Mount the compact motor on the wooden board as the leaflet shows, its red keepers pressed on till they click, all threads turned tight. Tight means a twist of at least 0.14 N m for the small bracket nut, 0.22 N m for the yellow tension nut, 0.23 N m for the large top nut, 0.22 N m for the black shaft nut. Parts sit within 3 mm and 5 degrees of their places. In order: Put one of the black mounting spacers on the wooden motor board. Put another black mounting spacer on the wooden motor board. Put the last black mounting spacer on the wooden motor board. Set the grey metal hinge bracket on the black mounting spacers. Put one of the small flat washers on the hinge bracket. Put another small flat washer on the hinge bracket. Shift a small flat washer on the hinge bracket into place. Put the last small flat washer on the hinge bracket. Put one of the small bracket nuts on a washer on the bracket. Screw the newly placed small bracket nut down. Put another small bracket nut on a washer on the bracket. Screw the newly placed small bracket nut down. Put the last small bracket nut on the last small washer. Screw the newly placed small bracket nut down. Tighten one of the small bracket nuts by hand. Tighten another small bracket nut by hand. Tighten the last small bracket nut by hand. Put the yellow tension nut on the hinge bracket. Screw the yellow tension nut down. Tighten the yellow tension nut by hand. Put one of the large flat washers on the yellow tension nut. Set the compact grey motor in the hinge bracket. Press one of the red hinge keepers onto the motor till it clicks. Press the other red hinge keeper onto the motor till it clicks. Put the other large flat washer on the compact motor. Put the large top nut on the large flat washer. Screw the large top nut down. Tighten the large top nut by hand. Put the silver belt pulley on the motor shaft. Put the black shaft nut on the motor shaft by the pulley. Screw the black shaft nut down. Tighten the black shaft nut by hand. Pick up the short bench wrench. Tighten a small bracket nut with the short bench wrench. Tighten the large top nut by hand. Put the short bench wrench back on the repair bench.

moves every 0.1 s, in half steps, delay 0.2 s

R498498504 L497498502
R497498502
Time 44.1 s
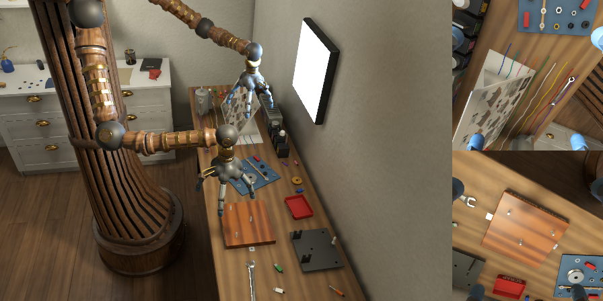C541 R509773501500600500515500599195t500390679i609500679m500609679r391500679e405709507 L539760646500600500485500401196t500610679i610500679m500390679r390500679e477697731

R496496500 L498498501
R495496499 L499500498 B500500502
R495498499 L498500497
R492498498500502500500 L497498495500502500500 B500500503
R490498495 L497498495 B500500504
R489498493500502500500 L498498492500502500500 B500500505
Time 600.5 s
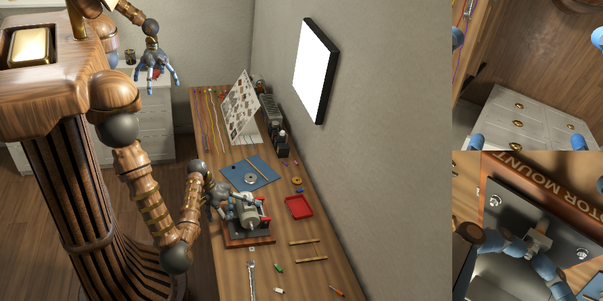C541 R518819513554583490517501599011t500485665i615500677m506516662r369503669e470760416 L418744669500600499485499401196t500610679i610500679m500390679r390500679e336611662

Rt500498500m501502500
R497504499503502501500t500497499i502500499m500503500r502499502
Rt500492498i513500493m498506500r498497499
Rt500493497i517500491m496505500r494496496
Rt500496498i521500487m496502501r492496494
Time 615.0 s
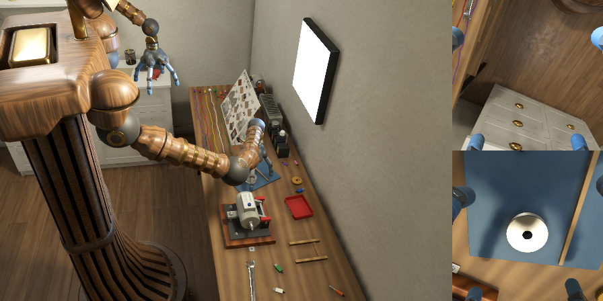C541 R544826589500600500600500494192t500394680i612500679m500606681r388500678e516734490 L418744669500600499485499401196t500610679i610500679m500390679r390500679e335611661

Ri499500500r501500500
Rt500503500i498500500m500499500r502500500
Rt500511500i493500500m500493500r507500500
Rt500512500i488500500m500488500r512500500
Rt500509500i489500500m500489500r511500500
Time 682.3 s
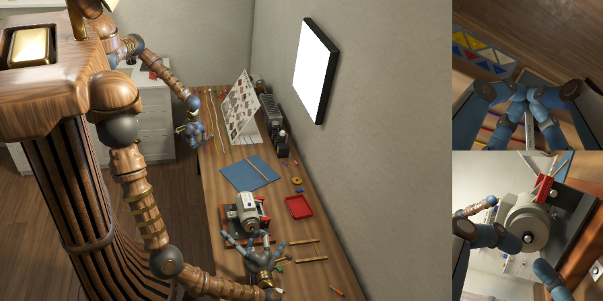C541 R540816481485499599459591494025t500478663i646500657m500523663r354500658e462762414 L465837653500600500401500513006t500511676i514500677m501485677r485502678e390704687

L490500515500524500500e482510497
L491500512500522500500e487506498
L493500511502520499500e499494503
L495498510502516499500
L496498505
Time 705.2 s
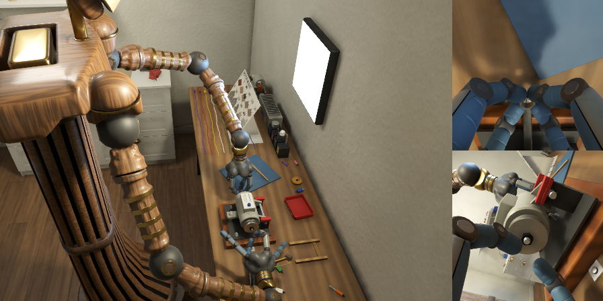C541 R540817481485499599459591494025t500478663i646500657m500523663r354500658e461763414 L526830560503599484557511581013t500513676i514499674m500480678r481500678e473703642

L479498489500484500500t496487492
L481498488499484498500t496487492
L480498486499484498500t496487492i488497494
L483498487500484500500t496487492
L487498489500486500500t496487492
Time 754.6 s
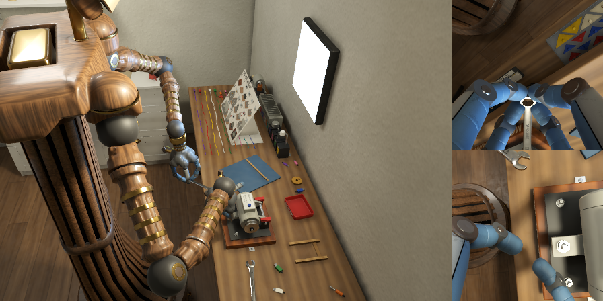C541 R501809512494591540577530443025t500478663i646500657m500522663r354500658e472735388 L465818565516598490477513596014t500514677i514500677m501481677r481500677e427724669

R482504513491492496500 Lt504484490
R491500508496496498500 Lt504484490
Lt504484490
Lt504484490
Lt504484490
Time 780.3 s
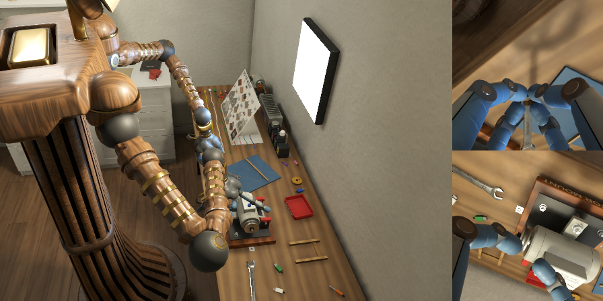C541 R518788488526596494525499597025t500478663i644500660m500522663r354499657e494712388 L492818593516598492467513593013t500514677i514500677m500482677r481499677e426707678

R500494496 L492494529500462500500t504483489r528501481
L492494529500462500500t504483489
L492496529502464499500t504483489
L493498530502464499500t504483489r528502481
L492498529500464500500t504483489
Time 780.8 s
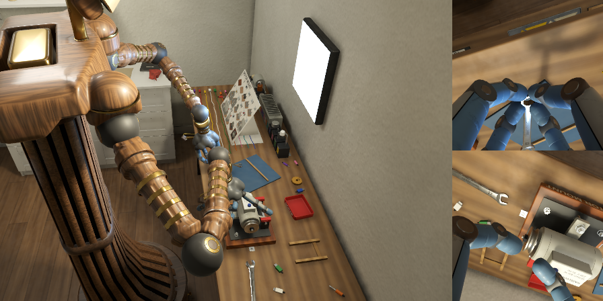C541 R518786485522597495526500597025t500478663i644500660m500522663r354499657e493710386 L490817601517598498436513576013t500514677i514500677m500482677r481499677e416713679

L493498527500464500500t504482489m500535475
L494498529502462499500t504482489
L494500529500462500500t504482488m500534475
L493500530498464501500t504481488e476518496
L493502530500464500500t504481488m501533476e479516496
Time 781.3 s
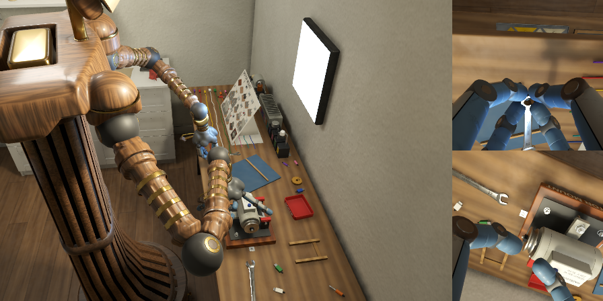C541 R518786485522597494526500597025t500478663i644500660m500522663r354499657e493710386 L489817610517599504414512549013t500515678i514500677m500483677r481500677e407719679

L494504529500464500500t504481488
L494504529498464501500t504481488r527501482
L495504531498462501500t504481488
L495506531500464500500t504481488
L495506531500464500500t504481487m501533475r527501482
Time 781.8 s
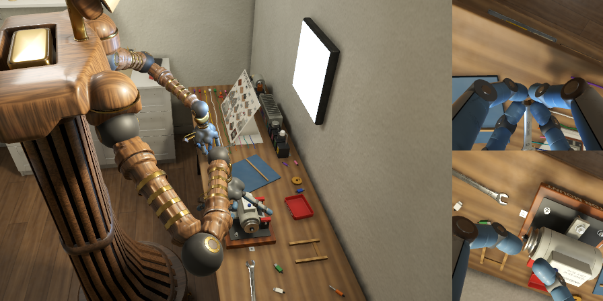C541 R518786485522597494526500597025t500478663i644500660m500522663r354499657e493710386 L488818618513599508402512516013t500515678i513500677m500483677r481500677e400725677

L495506531498464501500t504481487
L495508531498462501500t504481487
L495508531500462500500t504481487m501533476e486520488
L495508531500464500500t504481487e488516488
L495508531498464501500t504481487
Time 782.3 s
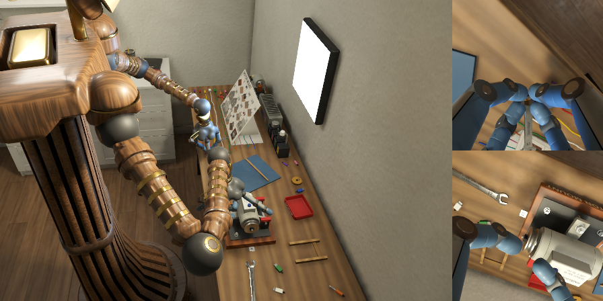C541 R518786485522597494526500597025t500478663i644500660m500522663r354499657e493710386 L487820627509599510403510480013t500515677i513500677m500483677r481500677e394731674

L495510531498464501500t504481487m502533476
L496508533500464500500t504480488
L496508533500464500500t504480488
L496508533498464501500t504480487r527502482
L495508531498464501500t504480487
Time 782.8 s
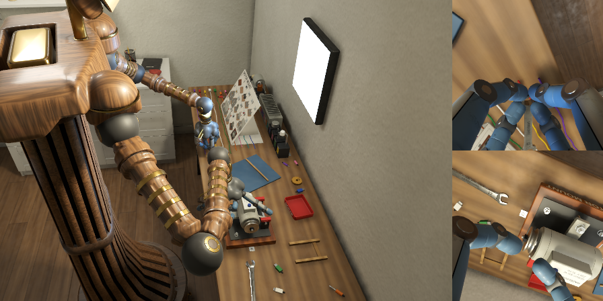C541 R518786485522597494526500597025t500478663i644500660m500522663r354499657e493710386 L486823636504599511415509448013t500515677i513500677m500483677r481500677e389737670

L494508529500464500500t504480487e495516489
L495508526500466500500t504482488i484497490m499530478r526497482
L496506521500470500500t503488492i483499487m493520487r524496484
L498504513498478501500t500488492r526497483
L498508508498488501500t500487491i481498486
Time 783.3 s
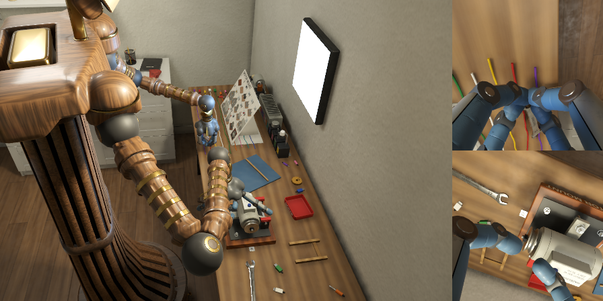C541 R518786485522597494526500597025t500478663i644500660m500522663r354499657e493710386 L485826644499600509437507423000t500509674i508502673m508490672r483502676e386742667

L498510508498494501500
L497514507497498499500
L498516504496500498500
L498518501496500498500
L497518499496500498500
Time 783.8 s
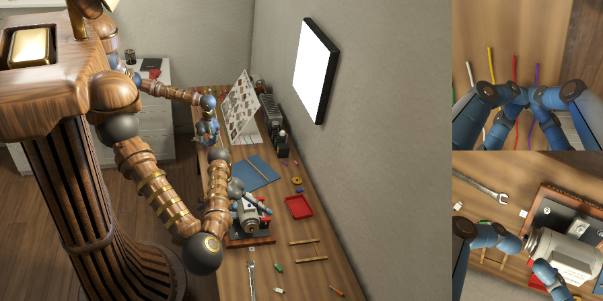C541 R518786485522597494526500597025t500478663i644500660m500522663r354499657e493710386 L485828646498600507444505417000t500511675i508500673m509491672r485503676e386744665

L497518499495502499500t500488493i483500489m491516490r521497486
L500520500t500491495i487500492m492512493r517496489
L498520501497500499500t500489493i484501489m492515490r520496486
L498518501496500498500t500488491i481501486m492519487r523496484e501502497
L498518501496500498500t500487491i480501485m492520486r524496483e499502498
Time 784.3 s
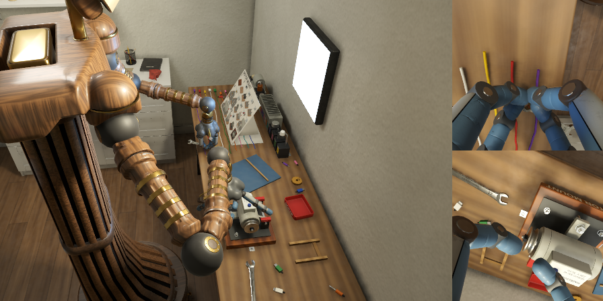C541 R518786485522597494526500597025t500478663i644500660m500522663r354499657e493710386 L485834646499600503444502417001t500510675i509499674m508489674r485504676e385746663

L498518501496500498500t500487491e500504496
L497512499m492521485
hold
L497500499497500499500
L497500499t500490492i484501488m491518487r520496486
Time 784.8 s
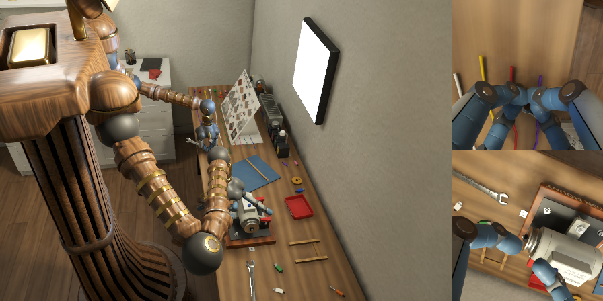C541 R518786485522597494526500597025t500478663i644500660m500522663r354499657e493710386 L485838646499600501444500417002t500509675i508499673m509488675r485504676e385746663

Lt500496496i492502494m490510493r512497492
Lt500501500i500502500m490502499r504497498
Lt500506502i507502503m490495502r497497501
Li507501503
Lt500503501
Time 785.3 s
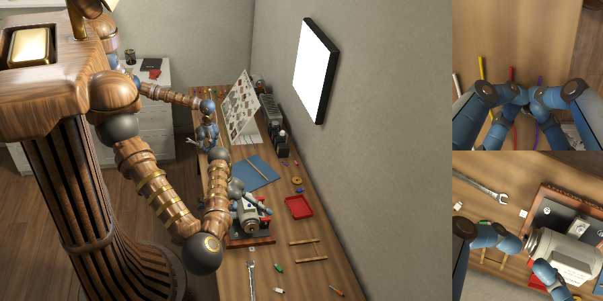C541 R518786485522597494526500597025t500478663i644500660m500522663r354499657e493710386 L485838646499600500444500417008t500513676i510501674m504486675r486502675e384746663

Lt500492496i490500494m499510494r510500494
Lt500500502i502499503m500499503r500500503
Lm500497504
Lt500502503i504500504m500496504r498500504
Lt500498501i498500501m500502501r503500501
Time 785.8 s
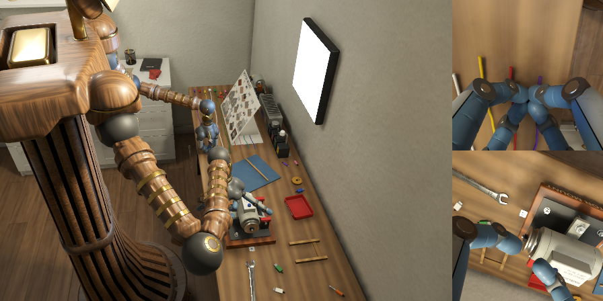C541 R518786485522597494526500597025t500478663i644500660m500522663r354499657e493710386 L485838646500600500444500417010t500515677i514501676m499485677r486500677e384746663

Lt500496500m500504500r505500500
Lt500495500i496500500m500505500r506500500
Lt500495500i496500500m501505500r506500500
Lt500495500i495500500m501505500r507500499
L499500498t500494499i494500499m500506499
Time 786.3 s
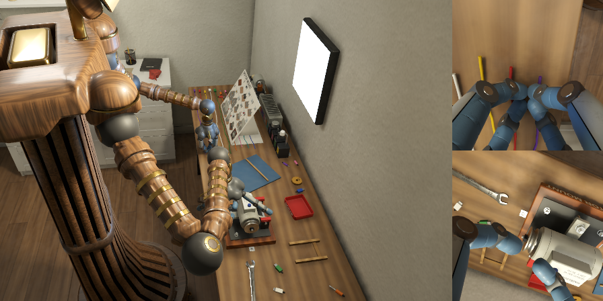C541 R518786485522597494526500597025t500478663i644500660m500522663r354499657e493710386 L485838646500600500444500417007t500512679i514501679m499486679r488500680e384746663

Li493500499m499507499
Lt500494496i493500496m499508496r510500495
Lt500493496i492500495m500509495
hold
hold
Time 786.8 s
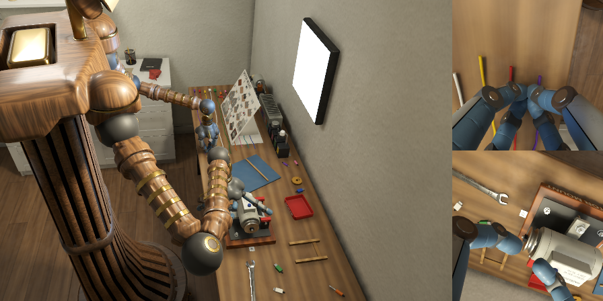C541 R518786485522597494526500597025t500478663i644500660m500522663r354499657e493710386 L485838646499600500444500417003t500511680i511500680m500488681r489500681e384746663

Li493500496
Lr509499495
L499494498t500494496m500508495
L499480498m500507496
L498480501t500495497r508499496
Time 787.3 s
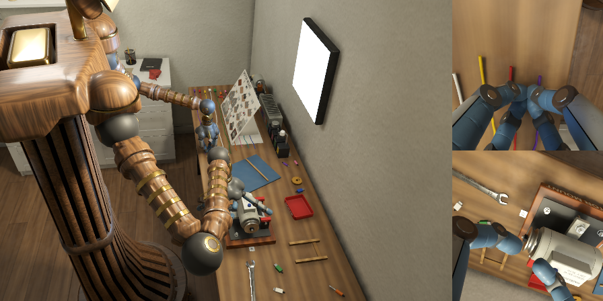C541 R518786485522597494526500597025t500478663i644500660m500522663r354499657e493710386 L485838646499600500444500417003t500510680i512500680m500488680r490499681e384746663

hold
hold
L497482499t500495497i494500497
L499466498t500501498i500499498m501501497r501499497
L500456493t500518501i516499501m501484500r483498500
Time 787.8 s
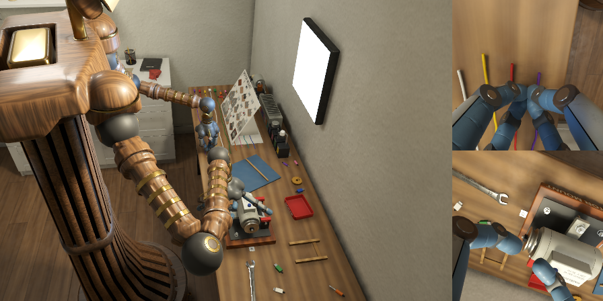C541 R518786485522597494526500597025t500478663i644500660m500522663r354499657e493710386 L485834646500600500444500417003t500511680i512500680m500488680r490499681e384745664

L503452482t500529501i531499500m501469500r467498500
L509456462t500530499i532500500m500469500r467499500
L515460440t500519498i521500499r478501499e532500499
L519456423e542504496
L521452415i503501500m499497500e550508490
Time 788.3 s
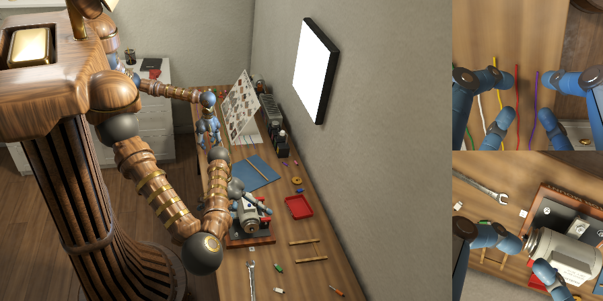C541 R518786485522597494526500597025t500478663i644500660m500522663r354499657e493710386 L487822638500600500444500417066t500543679i543499679m501458679r458498679e386744665

L522450409r499501500e556512485
L522450409t500499500r500501500e561510482
L521450408e565510479
L523450407i499500500r501501500e570510476
L522450409e580490489
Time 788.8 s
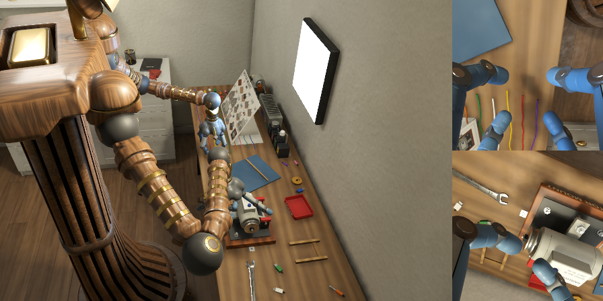C541 R518786485522597494526500597025t500478663i644500660m500522663r354499657e493710386 L494809614500600500444500417071t500545678i545500679m500455679r454499679e401747661

L522450412e593454511
L521454419e594446513
L517460429e583452506
L512470446e564458506
L507480465e542472500
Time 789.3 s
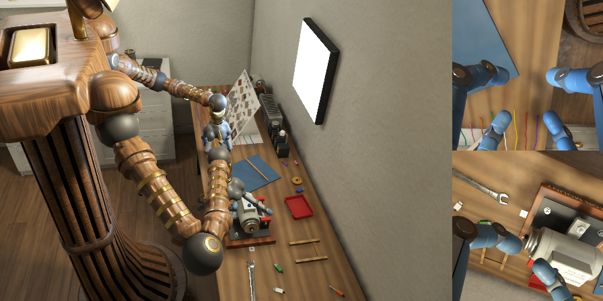C541 R518786485522597494526500597025t500478663i644500660m500522663r354499657e493710386 L500796591499600501444500417071t500545678i545500679m500455679r455500679e424737661

L501490486
hold
hold
hold
hold
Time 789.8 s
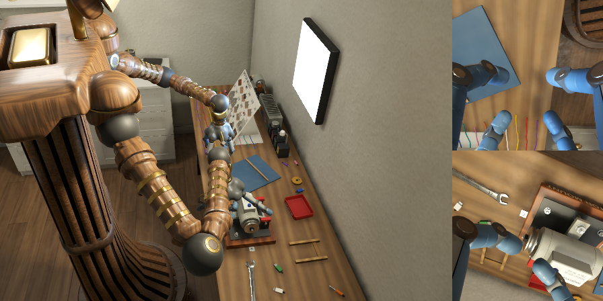C541 R518786485522597494526500597025t500478663i644500660m500522663r354499657e493710386 L501793586499600500444500417071t500545678i545500679m500455679r455500679e430734661

hold
L481500500497500499500t500506501i506500500m500494500r494500500
L460502503492500498500t500512501i512500500m500489500r488500500
L436504506488500496500t500516500i517500500m500484500r484500500
L416506509484500496500t500517500i518500500m500482500r482500500e404512530
L400510509482500497500t500517500i518500500m500482500r482500500e401474553
